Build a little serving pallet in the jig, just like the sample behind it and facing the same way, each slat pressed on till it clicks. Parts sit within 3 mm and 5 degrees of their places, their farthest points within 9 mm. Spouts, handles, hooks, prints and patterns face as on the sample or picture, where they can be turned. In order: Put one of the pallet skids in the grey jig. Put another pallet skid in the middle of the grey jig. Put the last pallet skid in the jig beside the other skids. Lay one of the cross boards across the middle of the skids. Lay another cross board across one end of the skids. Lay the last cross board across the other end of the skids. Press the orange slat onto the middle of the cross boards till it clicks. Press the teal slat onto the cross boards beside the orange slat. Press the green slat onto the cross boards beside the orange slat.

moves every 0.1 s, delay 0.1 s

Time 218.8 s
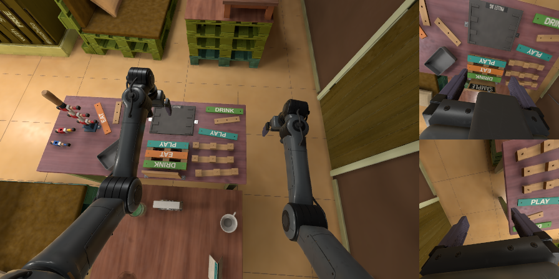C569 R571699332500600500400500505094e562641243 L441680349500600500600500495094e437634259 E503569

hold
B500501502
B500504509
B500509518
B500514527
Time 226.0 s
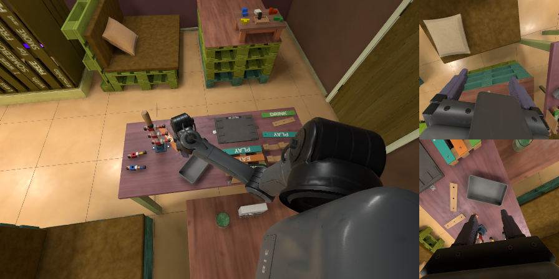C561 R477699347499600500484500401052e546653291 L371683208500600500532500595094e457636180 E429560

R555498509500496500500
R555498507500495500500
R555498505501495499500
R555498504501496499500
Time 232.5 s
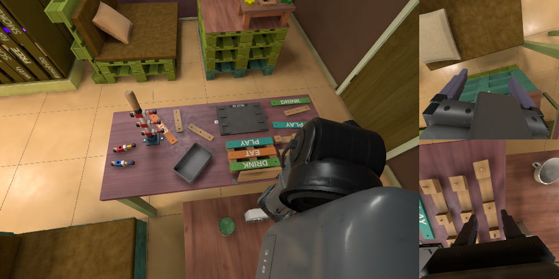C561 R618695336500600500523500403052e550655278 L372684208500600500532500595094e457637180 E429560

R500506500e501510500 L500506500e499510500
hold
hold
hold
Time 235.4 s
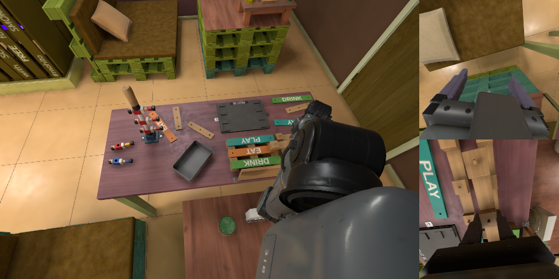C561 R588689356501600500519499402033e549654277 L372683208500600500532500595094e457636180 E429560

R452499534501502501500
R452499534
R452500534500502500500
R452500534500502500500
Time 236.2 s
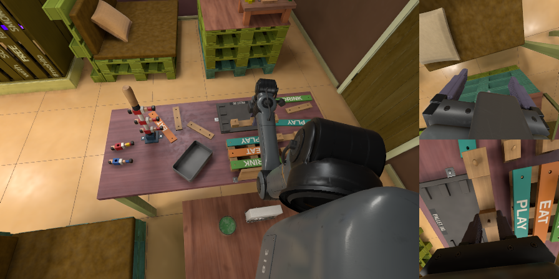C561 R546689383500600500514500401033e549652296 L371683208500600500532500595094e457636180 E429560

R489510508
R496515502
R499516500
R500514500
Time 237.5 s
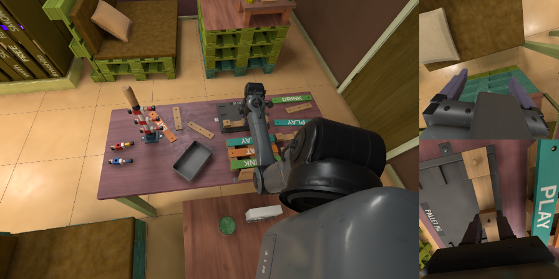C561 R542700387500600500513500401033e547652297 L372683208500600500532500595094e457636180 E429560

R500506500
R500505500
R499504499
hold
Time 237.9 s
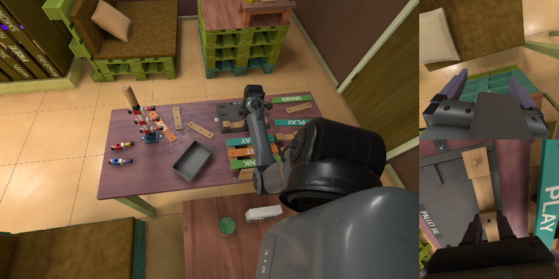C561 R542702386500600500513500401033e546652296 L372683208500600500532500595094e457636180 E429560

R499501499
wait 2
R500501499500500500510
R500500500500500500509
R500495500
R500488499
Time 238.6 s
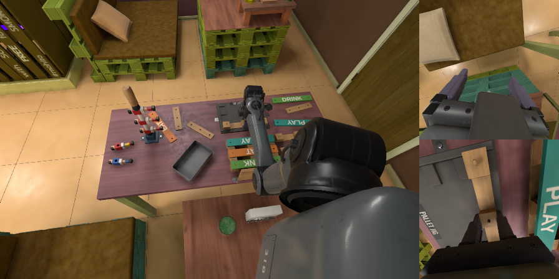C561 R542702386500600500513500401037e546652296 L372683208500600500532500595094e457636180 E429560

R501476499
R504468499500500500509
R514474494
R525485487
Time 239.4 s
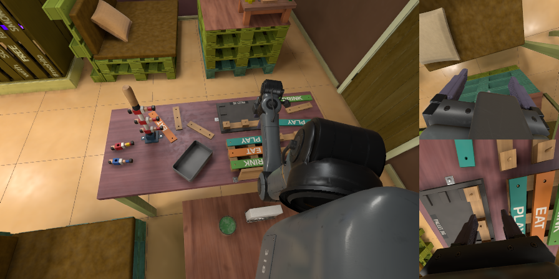C561 R561689376499600501514501401052e550653288 L372683208500600500532500595094e457636180 E429560

R554501473499499499500
R554501472
R555500472
R554500473500499500500
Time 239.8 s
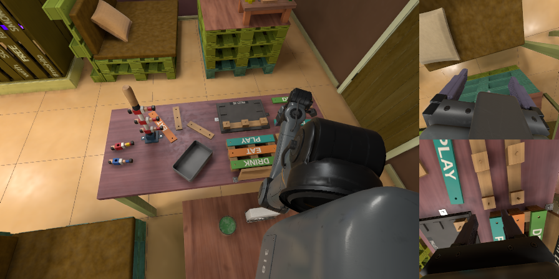C561 R585689364500600500515500401052e550654284 L372683208500600500532500595094e457636180 E429560

R550500475
R545500477
R532502484
R519505491500500499500
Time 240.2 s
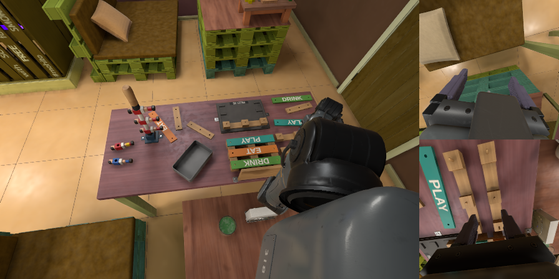C561 R607689353499600500515500401052e551654285 L372683208500600500532500595094e457636180 E429560

R508508496 L499500500
R502510499
R500508500
R500504501
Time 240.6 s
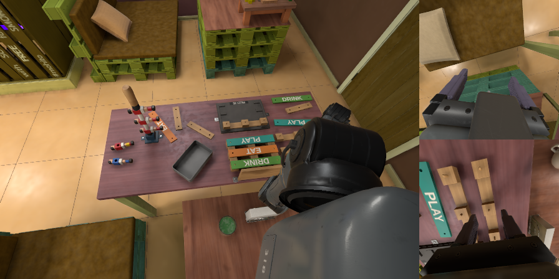C561 R610692352500600500516500401052e551654285 L371683208500600500532500595094e457636180 E429560

R499502501
hold
R500500500
hold
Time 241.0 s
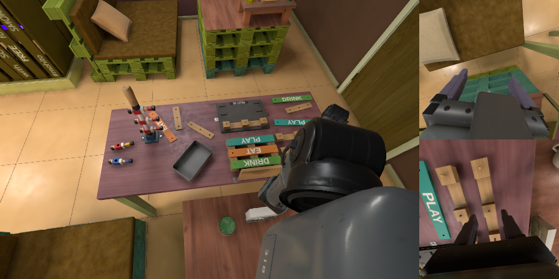C561 R610693352500600500516500401052e551654285 L371683208500600500532500595094e457636180 E429560

hold
R500502500
R500505500
R499513500
R499519500
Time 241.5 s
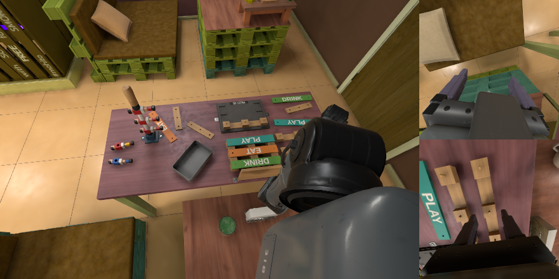C561 R610695352500600500516500401052e551654285 L371683208500600500532500595094e457636180 E429560

R500521500
R500520499500500500462
R500515499
R500508500
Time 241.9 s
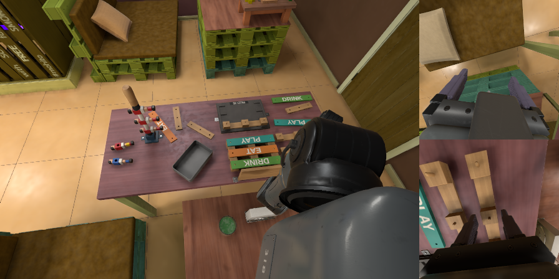C561 R610704352500600500516500401052e550654284 L371683208500600500532500595094e457636180 E429560

hold
hold
hold
R500495500
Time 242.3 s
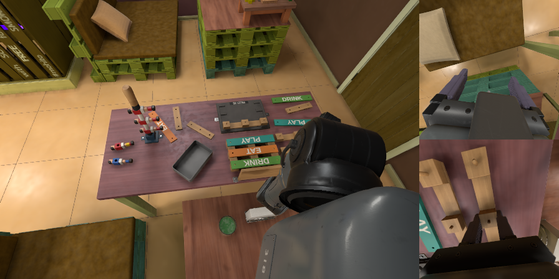C561 R610705352500600500516500401033e550654284 L371683208500600500532500595094e457636180 E429560

R500488500
R500475501
R498465502e507499500
R491467507
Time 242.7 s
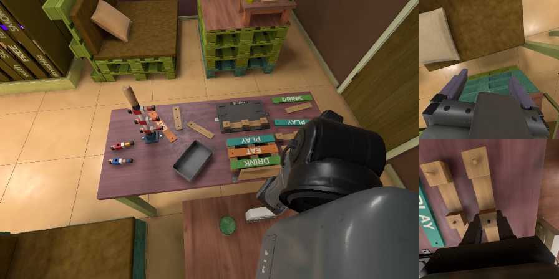C561 R609697352500600500515500401033e551654284 L371683208500600500532500595094e457636180 E429560

R481477514
R468489523
R458496530
R453499533500501500500
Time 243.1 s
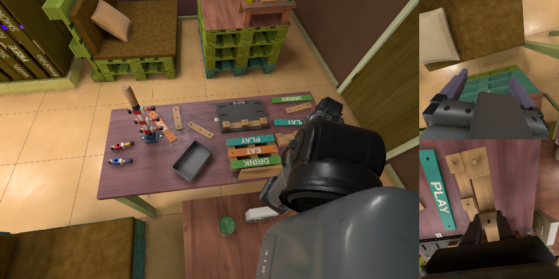C561 R599689360500600500515500401033e552654285 L371683208500600500532500595094e457636180 E429560

R451500535
R451500535
R450500535
R450500536
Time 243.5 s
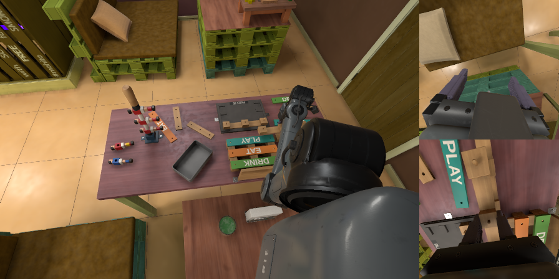C561 R577689375501600500514499401033e552653291 L371683208500600500532500595094e457636180 E429560

R450499536501501501500
R451499536
R452500535
R456500531
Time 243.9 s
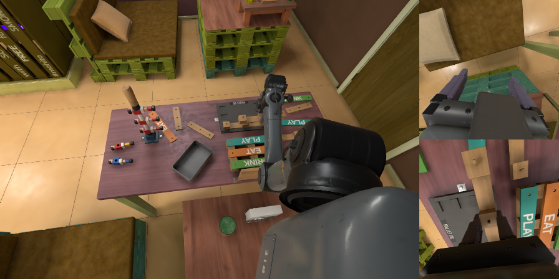C561 R555689390500600500514500401033e549651303 L371683208500600500532500595094e457636180 E429560

R463501526
R475506518
R487510510500501500500
R495515503
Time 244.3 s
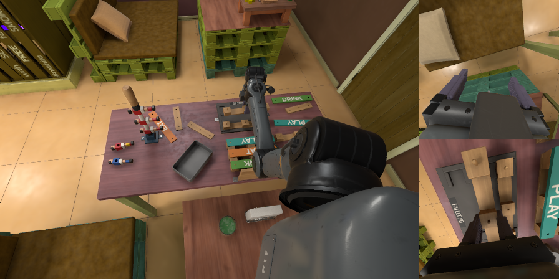C561 R541691400500600500513500401033e546648311 L371683208500600500532500595094e457636180 E429560

R499517501
R500515499
R501512500
R501508500
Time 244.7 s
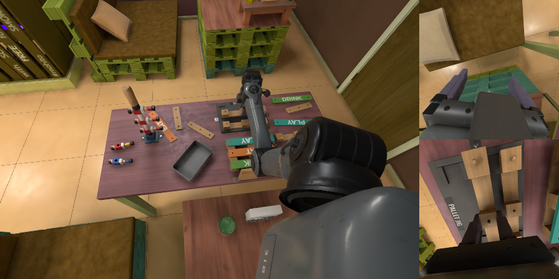C561 R540698401500600500513500401033e545648311 L371683208500600500532500595094e457636180 E429560

R500504500
hold
R500500500
hold
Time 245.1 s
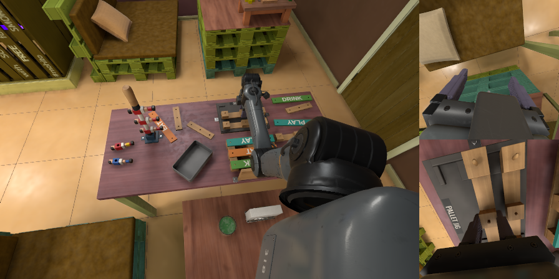C561 R540699401500600500513500401033e545648310 L371683208500600500532500595094e457636180 E429560

hold
R500502500
R499505500
R499506500
R500506500
R500505499
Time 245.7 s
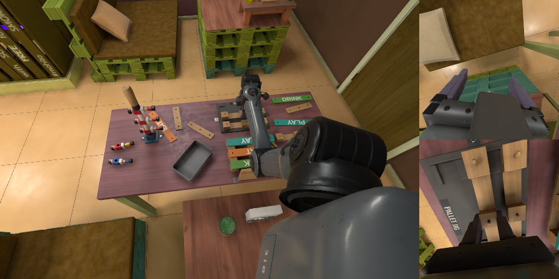C561 R540701401500600500513500401033e545648310 L371683208500600500532500595094e457636180 E429560

R499504499
hold
R500501499
hold
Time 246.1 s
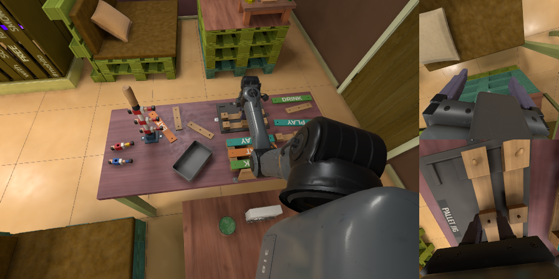C561 R540703400500600500513500401033e545648310 L371683208500600500532500595094e457636180 E429560

hold
R500501499500500500510
R500500499500500500509
R500495499
R500488499
R501477499
R503468499500500500510
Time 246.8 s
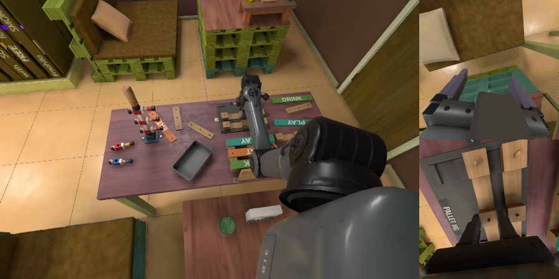C561 R540699400500600500513500401042e545649310 L371683208500600500532500595094e457636180 E429560

R512472496
R524483490
R537493482e513504487
R548498478499499500500
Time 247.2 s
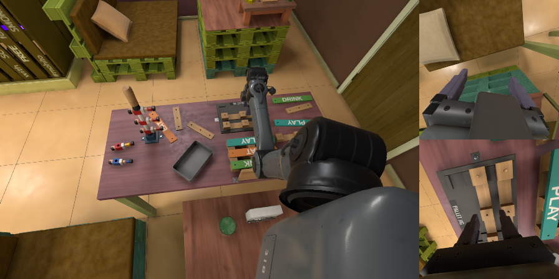C561 R547689397500600500513500401052e549650307 L371683208500600500532500595094e457636180 E429560

R553500477
R554500476
R554500475
R555501476
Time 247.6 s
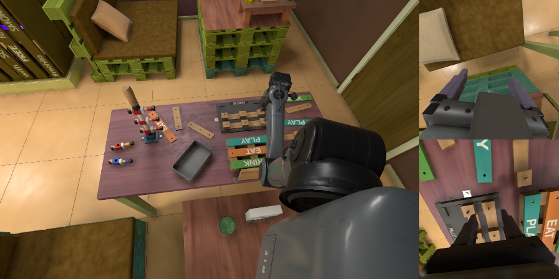C561 R571689387499600500514500401052e553651299 L371683208500600500532500595094e457636180 E429560

R555501476500499499500
R554500477
R550500478
R544500480
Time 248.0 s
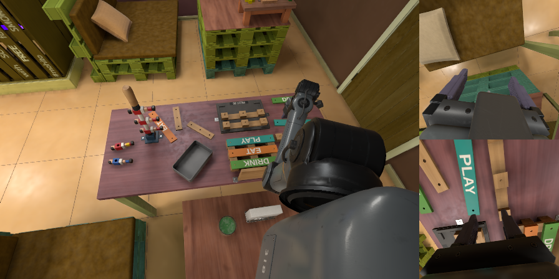C561 R595689376500600500514500401052e556652297 L371683208500600500532500595094e457636180 E429560

R531502486
R518505492500500500500
R507508497
R501510500
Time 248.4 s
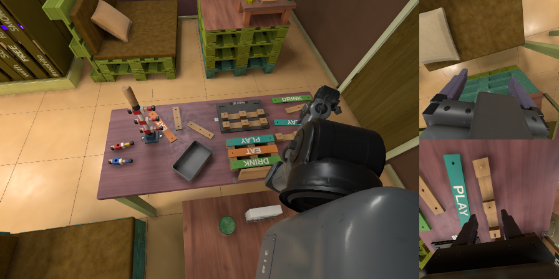C561 R607690371500600500515500401052e557651297 L371683208500600500532500595094e457636180 E429560

R499508500
R499504500
hold
hold
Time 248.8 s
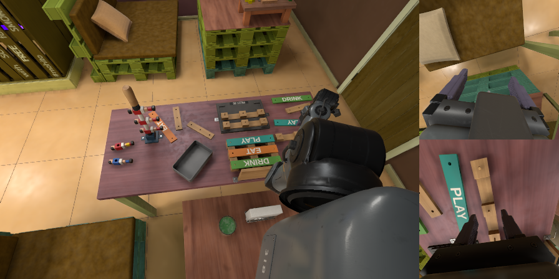C561 R607693371500600500515500401052e557652297 L371683208500600500532500595094e457636180 E429560

hold
R500502500
R500506500
R500513500
R500519499
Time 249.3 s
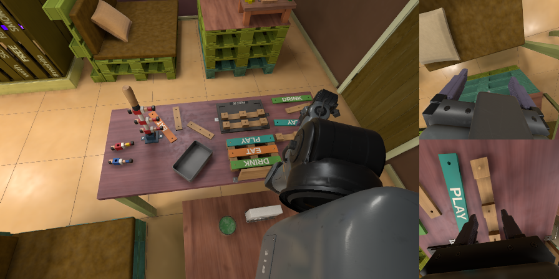C561 R607695371500600500514500401052e557652296 L371683208500600500532500595094e457636180 E429560

R500521499
R500521500500500500462
R500514500
R500507500
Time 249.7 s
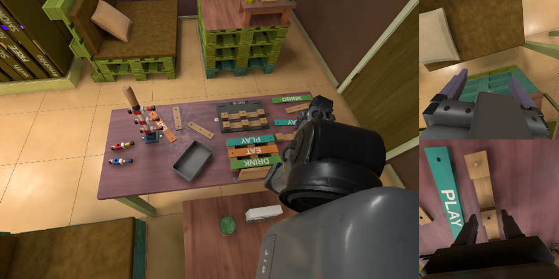C561 R607704371500600500514500401052e556652296 L371683208500600500532500595094e457636180 E429560

R500503500
hold
hold
R500497500
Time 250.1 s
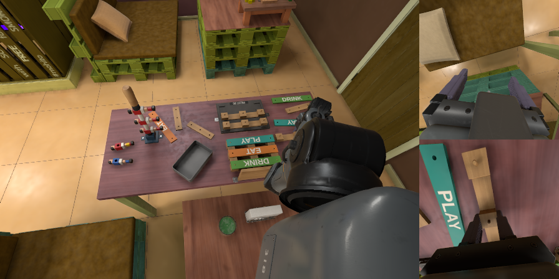C561 R607705371500600500514500401033e556652296 L371683208500600500532500595094e457636180 E429560

R500490500
R500476500
R498465502
R492467506e505499502
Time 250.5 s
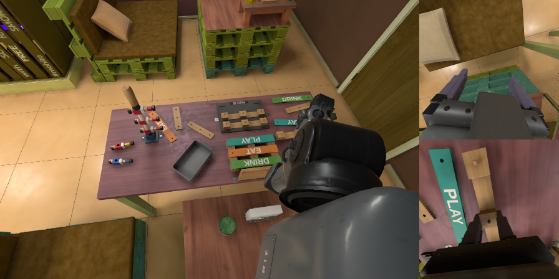C561 R607696371500600500515500401033e556652296 L371683208500600500532500595094e457636180 E429560

R483475512
R470487520
R459495527
R452499531
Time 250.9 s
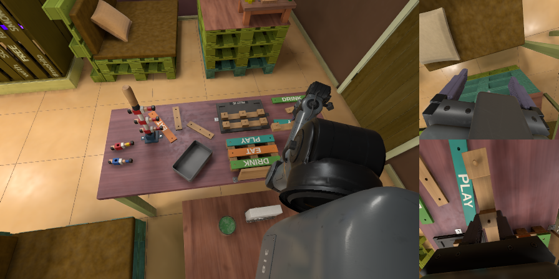C561 R594689379500600500515500401033e557651299 L371683208500600500532500595094e457636180 E429560

R450500532
R451500533
R451500533
R450499533
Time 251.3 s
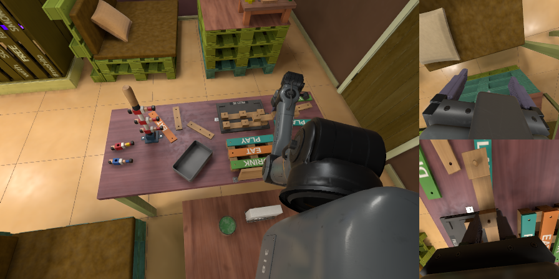C561 R572689393500600500514500401033e554649306 L371683208500600500532500595094e457636180 E429560

R450499532501501500500
R451499532
R452500531
R456500529500500501500
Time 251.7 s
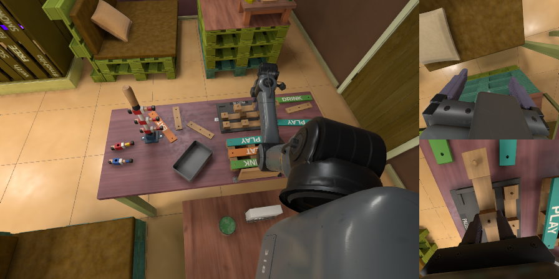C561 R550689407501600500513500401033e548645318 L371683208500600500532500595094e457636180 E429560

R463502524
R477506516
R488510508
R496514502
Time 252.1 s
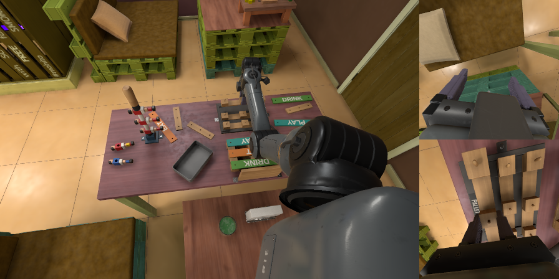C561 R539692415500600500513500401033e544641325 L371683208500600500532500595094e457636180 E429560

R499516500
R500515500
R500512500
R500507500
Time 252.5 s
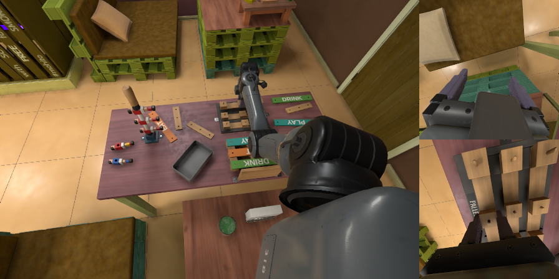C561 R538698415500600500513500401033e543641325 L371683208500600500532500595094e457636180 E429560

R500503500
hold
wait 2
R500502500
R500505500
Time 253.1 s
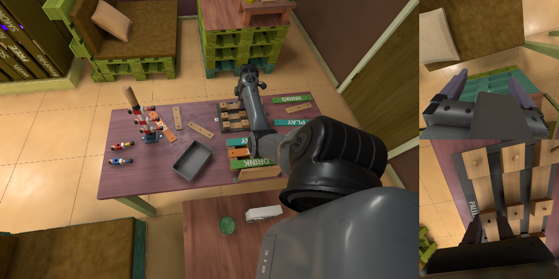C561 R538699415500600500513500401033e543641324 L371683208500600500532500595094e457636180 E429560

R500506500
R500506500
R499505500
R499505499
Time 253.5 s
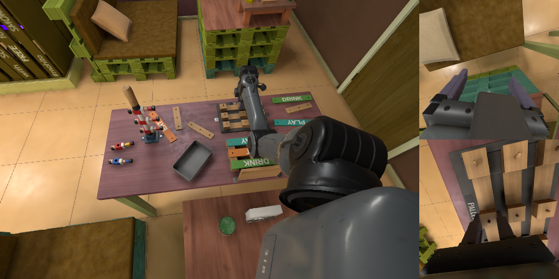C561 R538702415499600500513500401033e542641325 L371683208500600500532500595094e457636180 E429560

R500503499500500499500
hold
R500501499
hold
R500500500
